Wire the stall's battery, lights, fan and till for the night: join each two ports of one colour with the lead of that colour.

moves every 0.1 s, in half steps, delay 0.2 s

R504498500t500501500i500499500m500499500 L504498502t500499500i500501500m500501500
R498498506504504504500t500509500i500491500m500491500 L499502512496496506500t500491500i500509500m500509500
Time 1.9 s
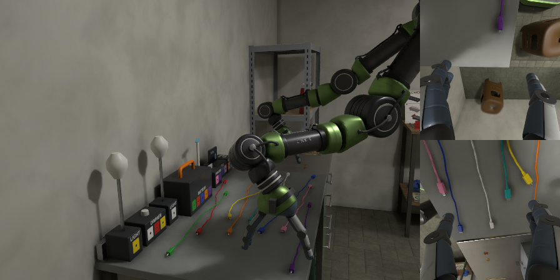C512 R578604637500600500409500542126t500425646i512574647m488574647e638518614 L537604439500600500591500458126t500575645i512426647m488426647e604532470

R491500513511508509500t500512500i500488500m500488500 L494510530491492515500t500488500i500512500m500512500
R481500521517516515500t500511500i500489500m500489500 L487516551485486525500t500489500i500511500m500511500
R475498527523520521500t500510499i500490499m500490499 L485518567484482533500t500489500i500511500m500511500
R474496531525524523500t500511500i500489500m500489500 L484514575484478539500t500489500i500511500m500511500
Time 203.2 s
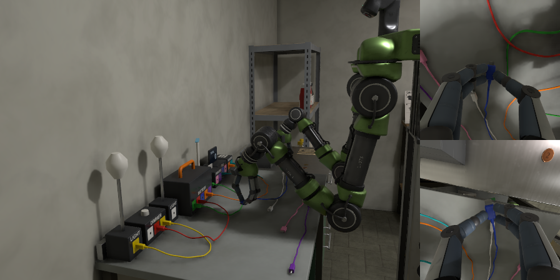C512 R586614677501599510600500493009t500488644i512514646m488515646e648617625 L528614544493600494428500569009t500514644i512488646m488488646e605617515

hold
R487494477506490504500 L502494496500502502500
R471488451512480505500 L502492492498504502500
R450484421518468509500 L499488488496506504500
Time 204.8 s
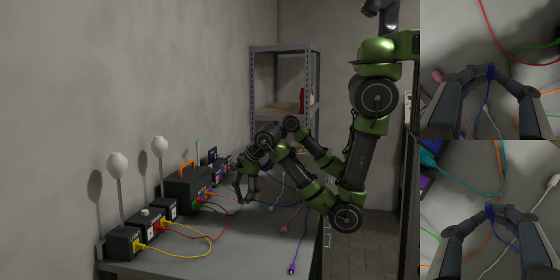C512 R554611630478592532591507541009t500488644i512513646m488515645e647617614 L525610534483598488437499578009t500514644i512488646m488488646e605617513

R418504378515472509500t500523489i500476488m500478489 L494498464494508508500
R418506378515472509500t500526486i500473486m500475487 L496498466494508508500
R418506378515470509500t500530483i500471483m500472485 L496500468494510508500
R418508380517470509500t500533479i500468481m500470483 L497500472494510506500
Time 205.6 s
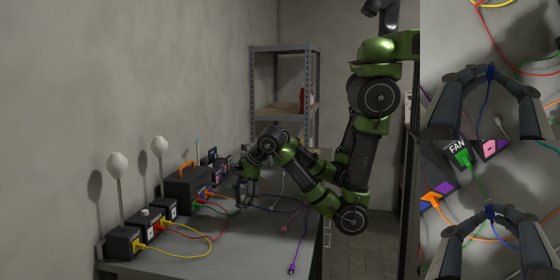C512 R528613592460584538574505567009t500488644i512513646m488515645e632614604 L523610524475596485445499584009t500514644i512488646m488488646e607617511

R412514396521462511500 L501502486496506504500
R421514414519464511500 L501502488496506504500
R434514433517468509500 L502502492496506504500
R458510458510478507500
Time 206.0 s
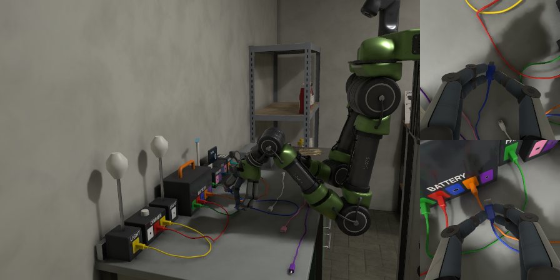C512 R513615574450578538561500579009t500488644i512513646m488515645e623610597 L522610521472595483448500586009t500514644i512488646m488488646e609618511

Lt500469483i500532480m500532480
Rt500528485i500472485m500473486
Rt500523489i500476488m500477489
Rt500522489m500478489
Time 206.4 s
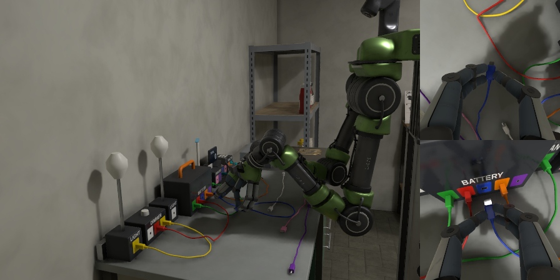C512 R505617565442573536549496587009t500488644i512513646m488515645e619607594 L522610520470594483450500587009t500514644i512488646m488488646e610618510

Rt500523489
Lt500468482i500530482m500530482
hold
R502498504
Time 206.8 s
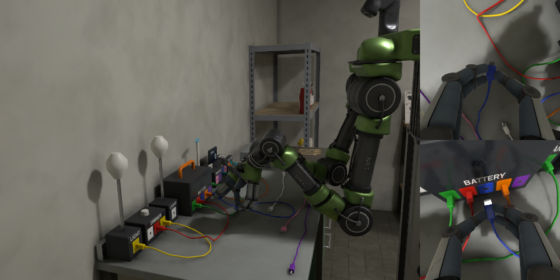C512 R504617565441572536549496587010t500487645i512513646m488514645e619607594 L522610520470594483450500587009t500515644i512489645m488489645e610618510

L502498502
hold
hold
hold
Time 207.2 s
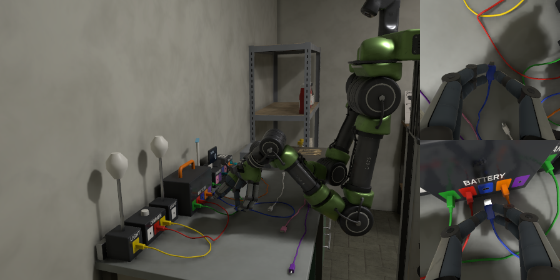C512 R504617565441572536549496587010t500487645i512512646m488514645e619607594 L522610520470594483450500587009t500515644i512489645m488489645e610618510

R496498504495498488500
R490500509489498475500
R485500511482498465500
R485502511480498459500 L502498502
R485500513480498457500
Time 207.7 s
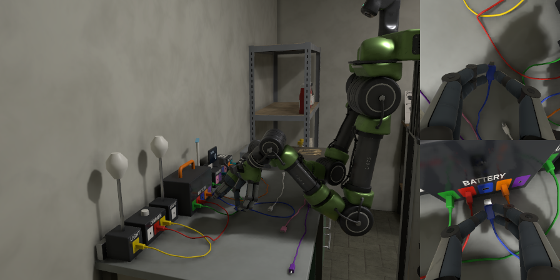C512 R504617566444575534548496588010t500487645i512512646m488514645e617606594 L522610520470594483450500587009t500515644i512489645m488489645e610618510

R485500513480498457500
R485500513480498457500
R483502513480498459500
R483502513480498459500
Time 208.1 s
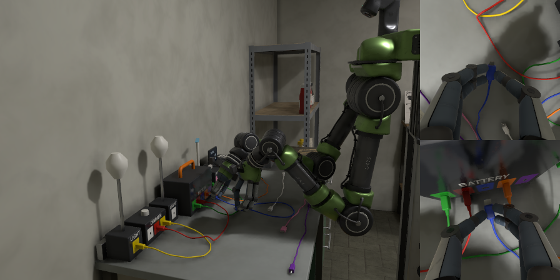C512 R501618567462589525546494589010t500487645i512512646m488514645e606599595 L522610520470594483450500587009t500515644i512489645m488489645e610618510

R483502511480498461500
R483502513484498471500
R483502511
R484500509
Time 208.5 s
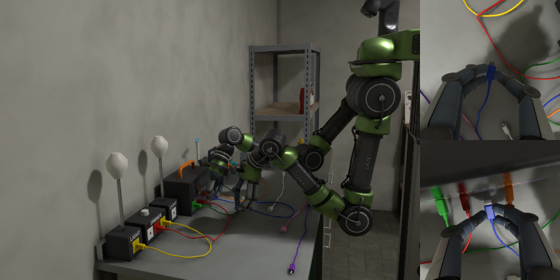C512 R498619569483597516544493590010t500487645i512512646m488514645e595591596 L522610520470594483450500587009t500515644i512489645m488489645e610618510

R486500507
R490498507 Lt500467481
R490500507
R492498504
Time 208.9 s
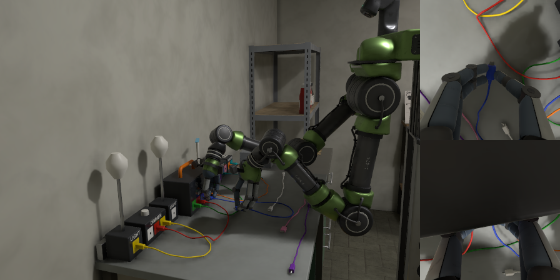C512 R496619570491599511543494590010t500487645i512512646m488514645e590586597 L522610520470594483450500587009t500515644i512489645m488489645e610618510

R490498505
Rt500528485i500474486m500476488
Rt500531482i500471484m500473486
Rt500534479i500469482m500471484
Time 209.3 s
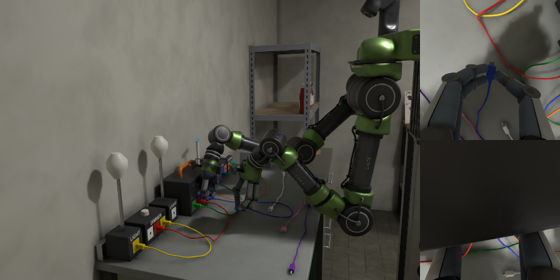C512 R495620570491599511542494590010t500487645i512512646m488514645e589585598 L522610520470594483450500587009t500515644i512489645m488489645e610618510

Ri500469481
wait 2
R492498506
R486498509
R482498509
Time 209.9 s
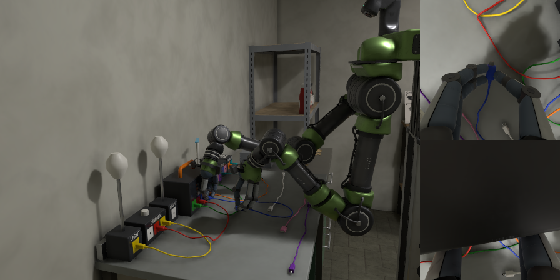C512 R494620570491599511542494590009t500487645i512512646m488514645e589584598 L522610520470594483450500587009t500515644i512489645m488489645e610618510

R479496511500502502500
R477498511500506502500t500535475i500470483m500472486
R473498511500512502500
R475498511500518504500
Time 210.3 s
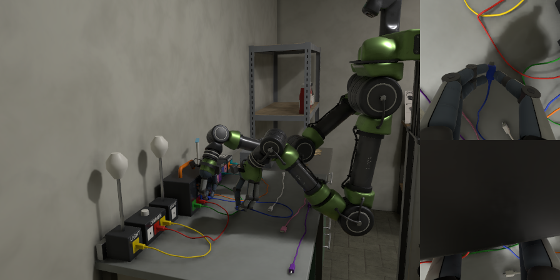C512 R493619570492599511543493590009t500487644i512513646m488514645e588583598 L523610520470594483450500587009t500515644i512489645m488489645e610618510

R480498507500522504500
R498500502500500498500
hold
hold
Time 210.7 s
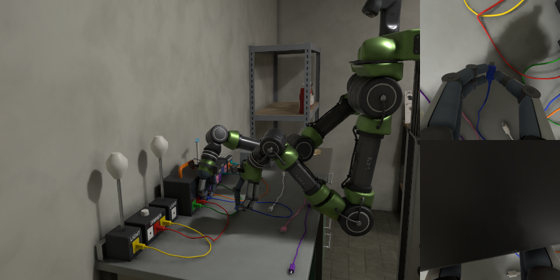C512 R492620570492599511545494589009t500489643i512514646m488516646e587582598 L522610520470594483450500587009t500515644i512489645m488489645e610618510

hold
hold
R498500504t500525486i500477490m500478491
R498500506t500508497i500493498m500493498
Rt500499500i500501500m500501500
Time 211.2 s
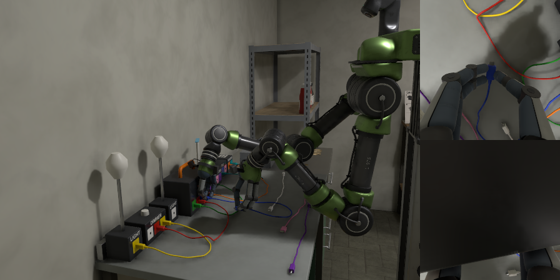C512 R492620570493599511545493589009t500489643i512514646m488516646e587582598 L522610520470594483450500587009t500515644i512489645m488489645e610618510

R500500508t500498500i500502500m500502500 Lt500467480m500529483
hold
R502498508
R504494506i500501500
R508486504500500502500t500500499i500502500
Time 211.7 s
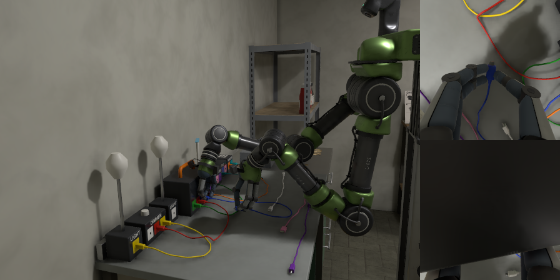C512 R492620571493599511545493589014t500486644i512515646m488518646e587582598 L522610520470594483450500587009t500515644i512489645m488489645e610618510

R522474497503500510500t500501499m500499500
R541460488507500520500
R571446476509500528500
R593440471514502531500t500498501i500502500
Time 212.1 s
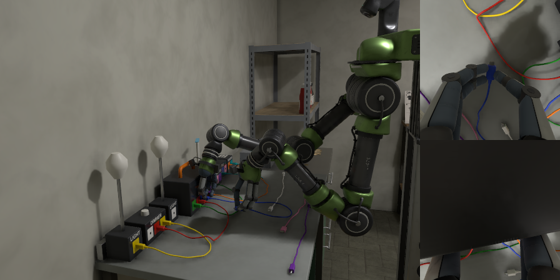C512 R493618571490599512545494589015t500485643i512517646m488518646e588583598 L522611520470594483450500587009t500515644i512489645m488489645e610618510

R603444485517504525500t500496502m500501500
R607454510523510519500t500495502
R610464538527514513500
R615472558529518511500t500498501 L504498508
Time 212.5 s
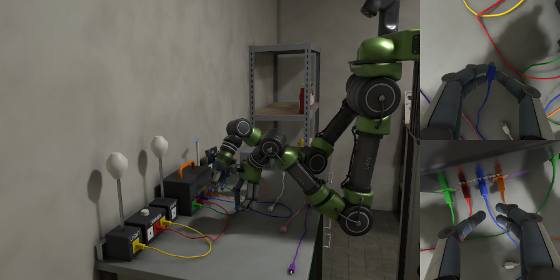C512 R506609568476595519547495588018t500483644i512518646m488518646e600595595 L522610520470594483450500587009t500515644i512489645m488489645e610618510

R620478572528518509500 L516496533498508504500
R620484580526518509500 L531494564498516508500
R619490586526516507500 L545492598497522512500
R617496588526516507500 L552490617497526514500
